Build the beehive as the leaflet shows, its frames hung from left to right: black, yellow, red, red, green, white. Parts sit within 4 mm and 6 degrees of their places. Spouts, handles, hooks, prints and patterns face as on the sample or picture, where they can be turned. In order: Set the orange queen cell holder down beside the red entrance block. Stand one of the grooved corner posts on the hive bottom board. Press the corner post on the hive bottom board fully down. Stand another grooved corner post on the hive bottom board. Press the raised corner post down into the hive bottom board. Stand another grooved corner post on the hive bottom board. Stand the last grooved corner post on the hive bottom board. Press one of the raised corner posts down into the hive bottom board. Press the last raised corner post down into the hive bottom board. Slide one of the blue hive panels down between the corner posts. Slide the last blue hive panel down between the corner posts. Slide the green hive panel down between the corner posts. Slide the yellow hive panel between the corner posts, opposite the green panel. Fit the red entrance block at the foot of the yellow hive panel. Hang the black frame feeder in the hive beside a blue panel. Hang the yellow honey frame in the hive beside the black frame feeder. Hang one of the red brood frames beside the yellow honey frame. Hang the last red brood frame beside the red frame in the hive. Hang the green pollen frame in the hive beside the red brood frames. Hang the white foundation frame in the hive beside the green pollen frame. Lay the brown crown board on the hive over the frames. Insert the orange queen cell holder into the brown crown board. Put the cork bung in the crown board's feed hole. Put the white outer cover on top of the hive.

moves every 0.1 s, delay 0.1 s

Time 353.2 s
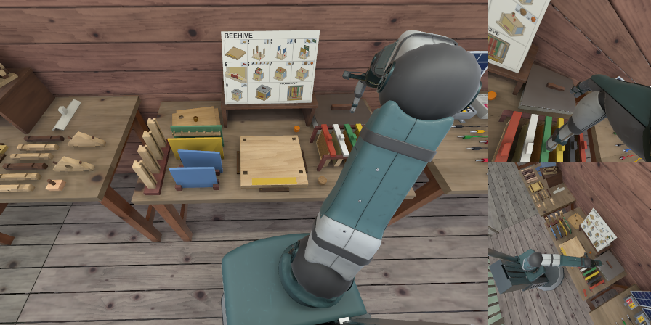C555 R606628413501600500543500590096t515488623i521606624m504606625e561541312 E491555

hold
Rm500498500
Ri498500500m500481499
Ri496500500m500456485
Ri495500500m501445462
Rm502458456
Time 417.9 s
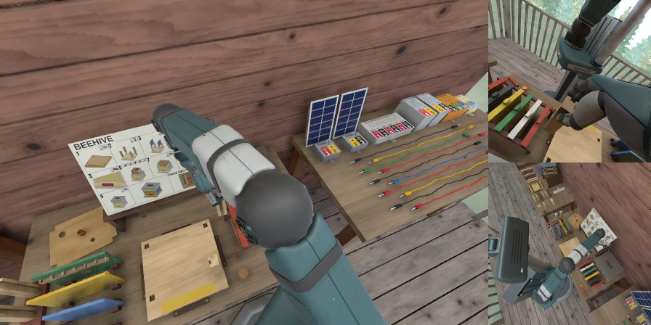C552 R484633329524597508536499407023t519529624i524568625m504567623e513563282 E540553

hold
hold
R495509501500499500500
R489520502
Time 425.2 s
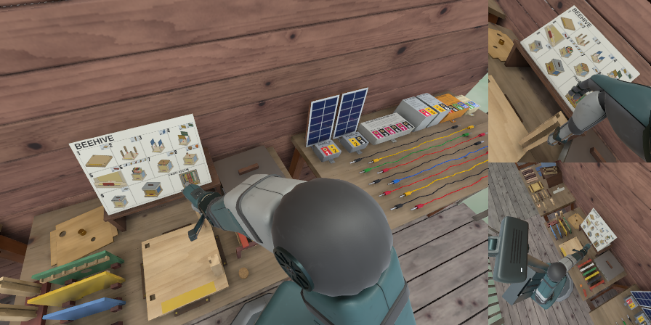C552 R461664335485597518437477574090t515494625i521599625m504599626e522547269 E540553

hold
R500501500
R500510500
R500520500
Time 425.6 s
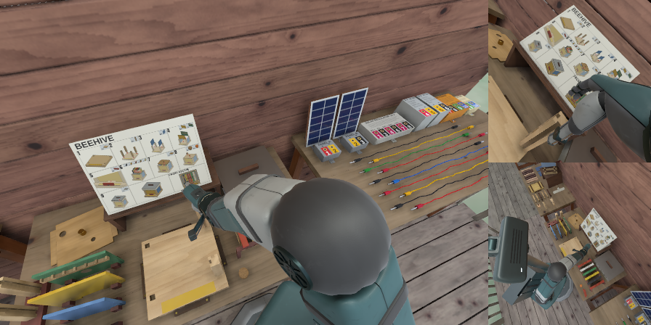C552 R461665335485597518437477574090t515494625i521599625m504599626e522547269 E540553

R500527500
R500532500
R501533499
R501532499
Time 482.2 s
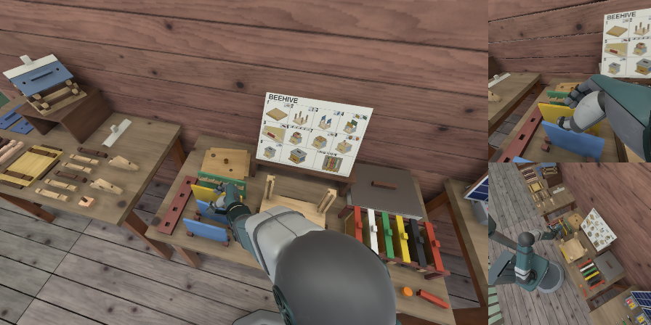C552 R477665341432569525535500594029t515524624i521569625m504569625e523555260 E570553

R492533501501499502500
R494532501
R497527500
R500521500
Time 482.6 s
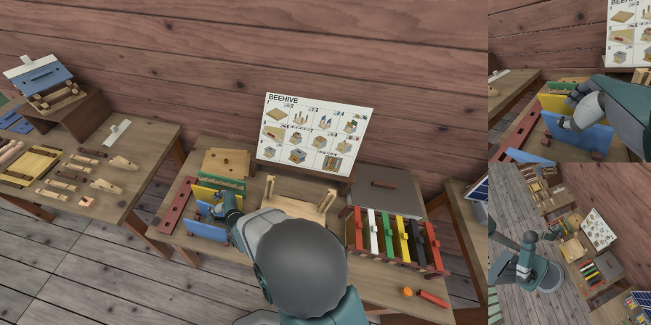C552 R475677341431567525534500594029t515524624i521569625m504569625e519564267 E570553

R500518500
R500511500
hold
R501500500
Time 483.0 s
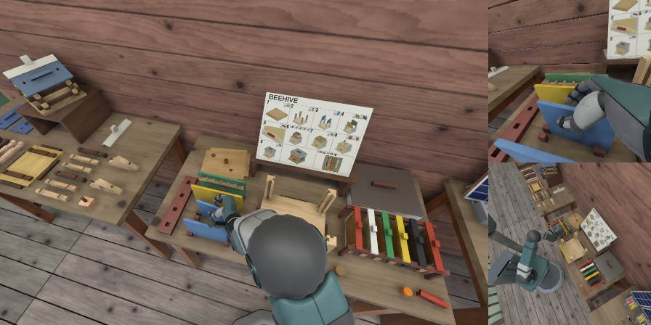C552 R474685341430567525534500594029t515524624i521569625m504569625e517570270 E570553

hold
hold
hold
R501500499t500504500i500496500m500495500
R502500500
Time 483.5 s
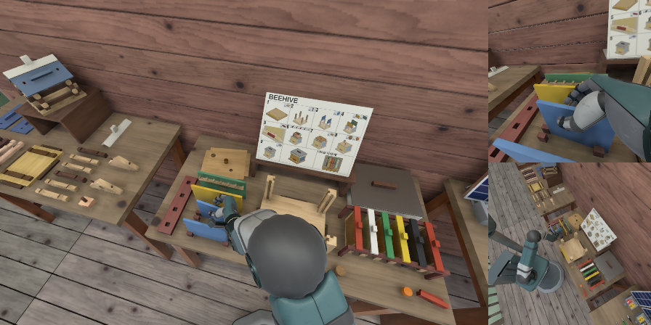C552 R474685341431567525534500594029t515525624i521569625m504569625e517570270 E570553

Ri500496500m500495500
Rt500503500i500496500m500495500
R500499499500500500500t500503500i500496500m500495500
Rt500503500i500496500m500495500
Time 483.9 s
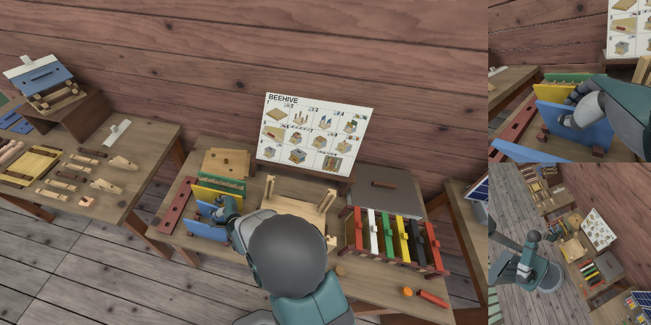C552 R475685341431567525534500594019t515529624i521564625m504562625e517570270 E570553

Rt500503500i500496500m500495500
R500500500t500503500i500496500m500495500
Rt500504500i500496500m500495500
Rt500504500i500495500m500495500
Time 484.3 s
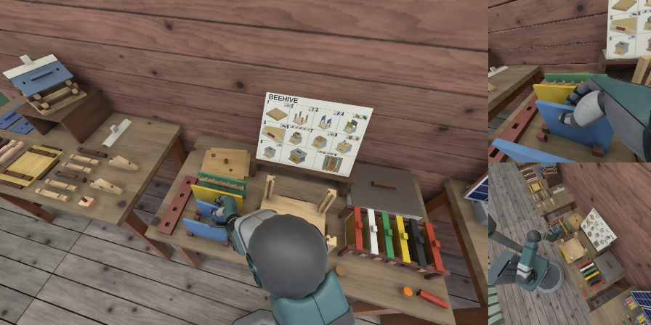C552 R475685341431567525534500594010t516532624i521559625m504556625e517570270 E570553

Rt500499500i500495500m500499500
Ri500495500m500500499
Rt500502500m500498499
Rt501515496i500494497m500494498
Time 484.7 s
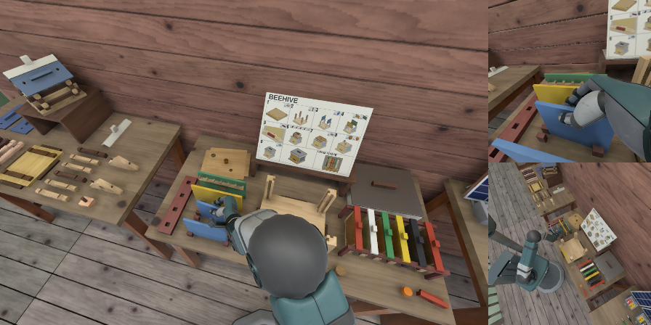C552 R475685341431567525534500594008t515532624i521554626m504555625e517570270 E570553

Rt503527490i499487493m500490496
Rt504534484i499481490m501488494
Rt504532485m501488493
Rt505531485m501487493
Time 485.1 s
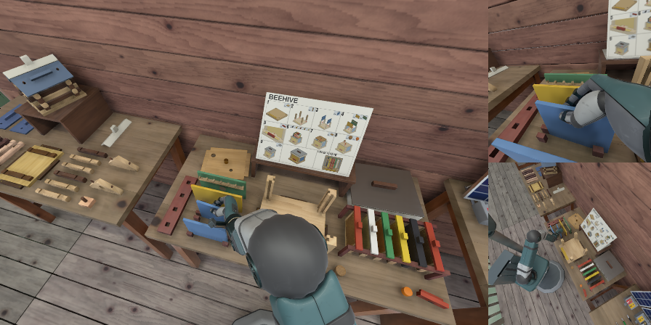C552 R475685341431567525534500594003t515535624i519553625m505554626e517570270 E570553

Ri500480490
hold
hold
hold
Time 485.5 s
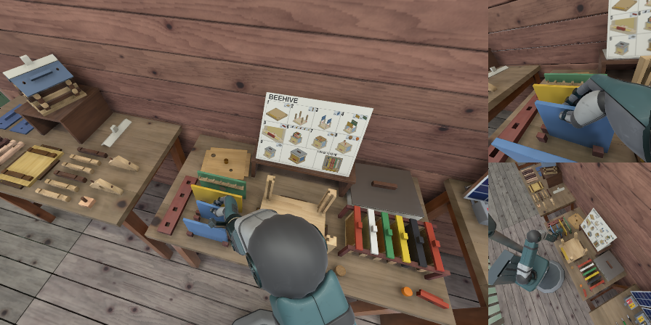C552 R475685341431567525534499594003t516536624i522553625m504554626e517570270 E570553

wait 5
R500496500
R500492500
R500489500
R500490499
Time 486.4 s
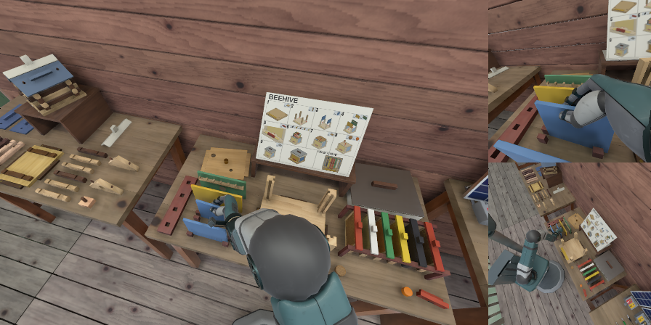C552 R475683341431567525534499594003t516536624i522553625m504553626e517569270 E570553

R500494499
hold
R500499500
hold
R500498500
R500491500
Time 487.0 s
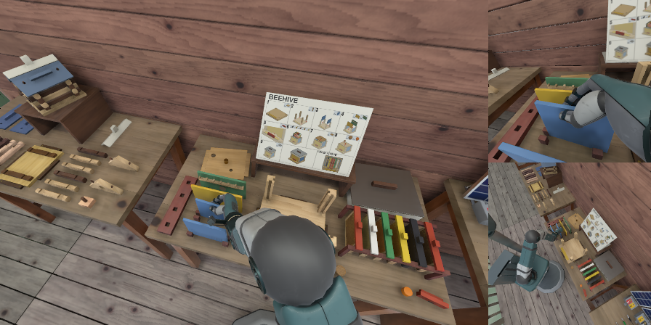C552 R475681341431567525534500594003t516536624i522553625m504554626e518567269 E570553

R500482500
R501472499
R501465499
R501457501
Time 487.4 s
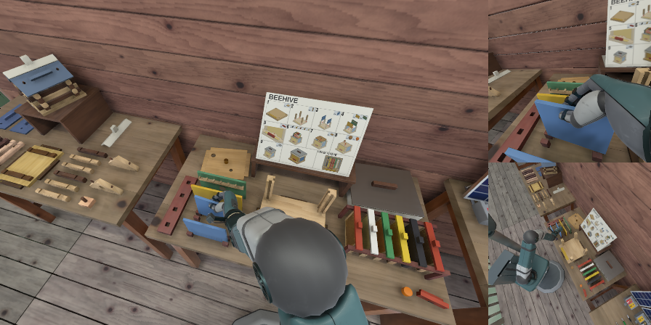C552 R475674341431567526534499594003t516536624i522553625m504553626e519562265 E570553

R501452504500501500500
R503451513500502500500
R506455522500503500500
R509460532500504500500
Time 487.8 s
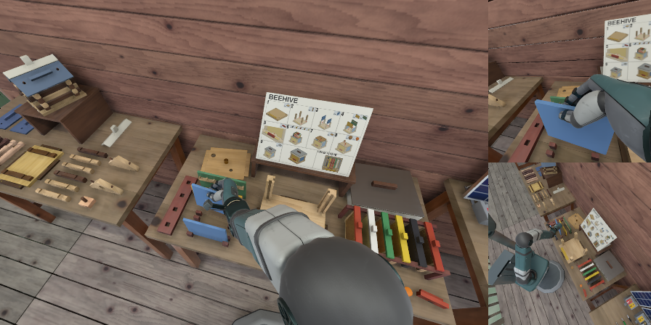C552 R476656344431567526535500594003t517536624i522553625m504553625e524551256 E570553

R511465538500504500500
R512470541500504500500
R513472542500504500500
R514475542500504500500
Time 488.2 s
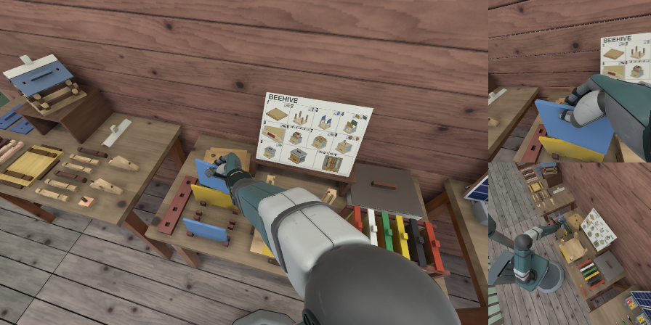C552 R480641358432567530540500591003t517536624i522553625m504553625e528548255 E570553

R514477540500504500500
R511482531501503500500
R508487521501502500500
R505493511
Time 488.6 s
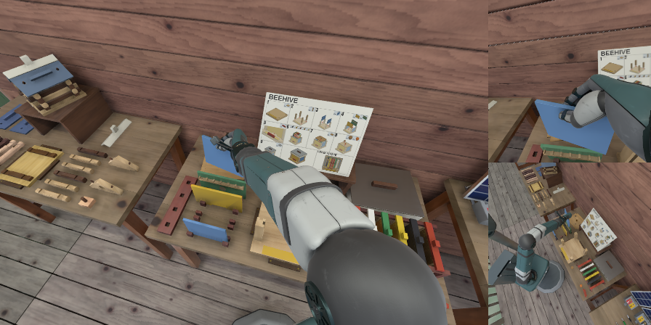C552 R484632374434568533545500589003t517536624i522553625m504553625e530551259 E570553

hold
R501500500
hold
hold
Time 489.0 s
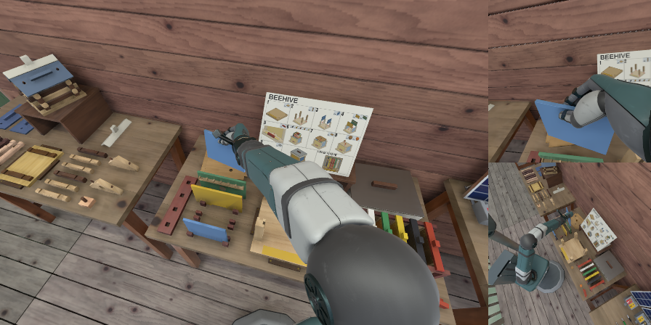C552 R485630377435568534546499589003t517536624i522553625m504553625e530552260 E570553

B497500496
B490500489
B483500480
R499499499 B476501472
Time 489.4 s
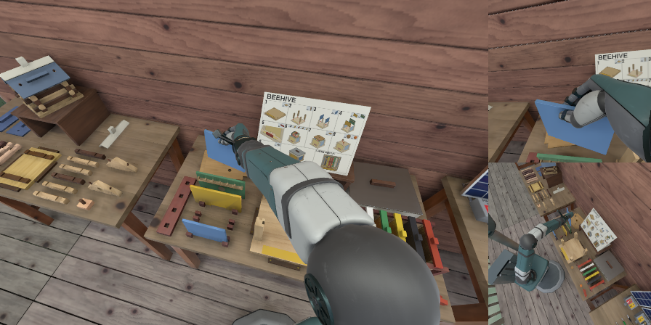C552 R485630377435567534546500589003t517536624i522553625m504553625e530552260 E570553

B469501464
R502499500 B462501457
B456502451
B450503442
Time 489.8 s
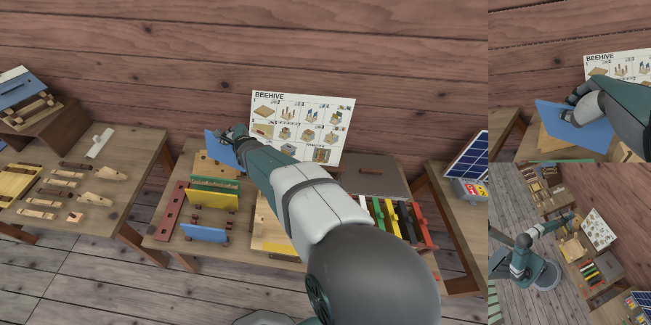C552 R486630377435567534546499589003t517536624i522553625m504553625e531552261 E570553

R501500500 B445503436
B440504432
R500500500500500500500 B437504428
B433505423
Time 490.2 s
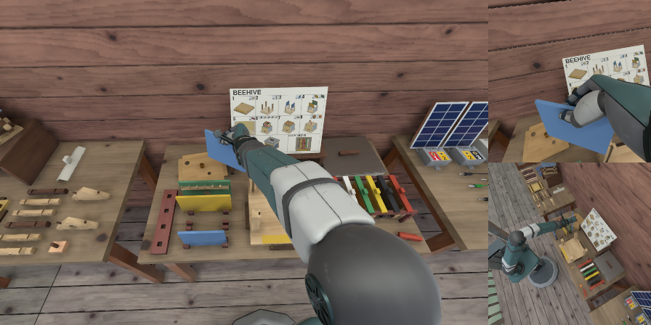C552 R486630377435567535546499589003t517536624i522553625m504553625e532552261 E570553

B430505420
B428506417
B427506416
R501500500 B426506415
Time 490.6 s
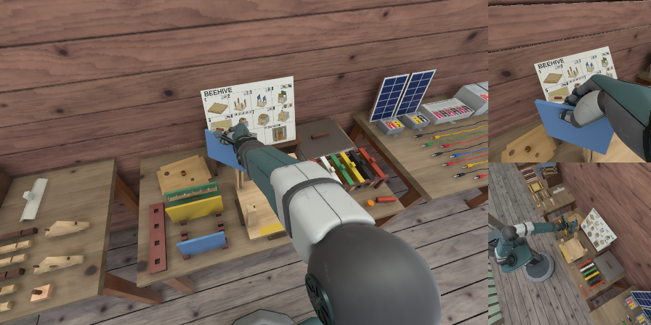C552 R486630378435567535546499589003t517536624i522553625m504553625e532552261 E570553

B425506416
B426506415
B427506417
B430506420
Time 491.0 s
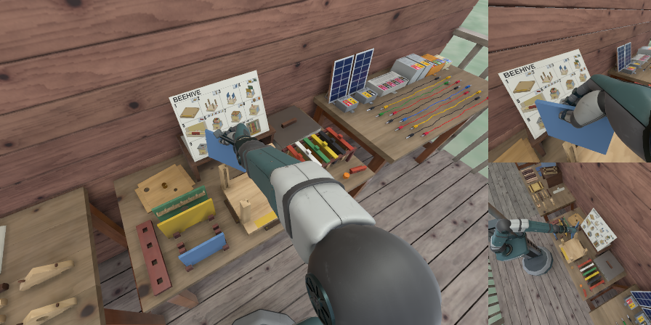C552 R486630378435567535546499589003t517536624i522553625m504553625e532552261 E570553

B433506423
B436505427
B440505433
R500500500 B444504438
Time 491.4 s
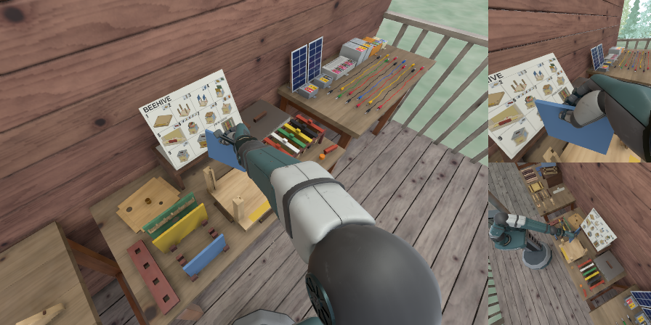C552 R486630377435567535546499589003t517536624i522553625m504553625e532552261 E570553

B450504444
R500500500 B456503451
B462503458
R500499500 B468502467
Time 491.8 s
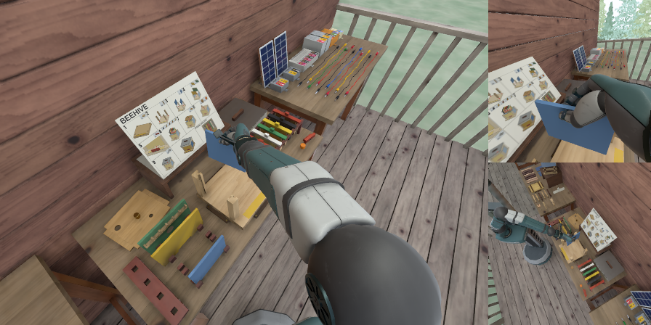C552 R486630377435567535546499589003t517536624i522553625m504553625e532552261 E570553

R500499500 B475502475
B482501484
R500500500 B489501492
R500500500
